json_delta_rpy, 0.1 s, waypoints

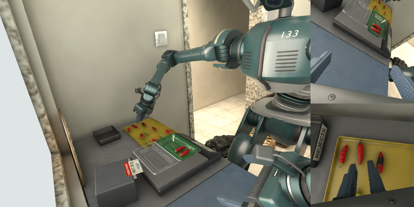R 433 -466 60, 19 -50 -84, -93 -36 0, 20. L 485 147 131, -5 -85 -52, -94 -14 32, 110. Base. Camera 780 341 438, -47 -82 -32, -84 52 -12

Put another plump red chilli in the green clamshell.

{"right": {"position": {"x": 6.6, "y": -15.9, "z": -12.5}, "rotation": {"roll": -0.3, "pitch": 0.3, "yaw": 0.4}, "grip": 0.24}, "left": {"position": {"x": -0.2, "y": -0.1, "z": 0.6}}, "base": {"forward": -0.2, "left": 0.0, "turn_left": 0.0}}
